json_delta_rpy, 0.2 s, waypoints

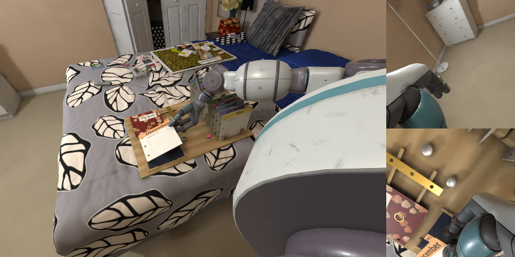R 545 -492 783, 53 81 -25, -16 -19 -97, 0, tips 21 49 153, 34 66 154, 9 67 154. L 789 338 1074, 0 0 -100, -100 0 0, 119, tips 22 14 152, 30 -130 154, 6 -130 154. Base. Head -60 45. Camera 202 -71 1298, 35 -61 -71, -87 -50 0

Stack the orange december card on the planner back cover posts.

{"right": {"position": {"x": 0.0, "y": 0.1, "z": -6.6}, "thumb": {"thumb_x": 2.0, "thumb_y": 16.9, "thumb_z": -6.2}, "index": {"index_x": -1.9, "index_y": -8.2, "index_z": -3.1}, "middle": {"middle_x": -1.0, "middle_y": -7.4, "middle_z": -3.4}}, "base": {"forward": -0.1, "left": -0.1, "turn_left": 0.0}, "head": {"pan": 0.1, "tilt": 0.0}}
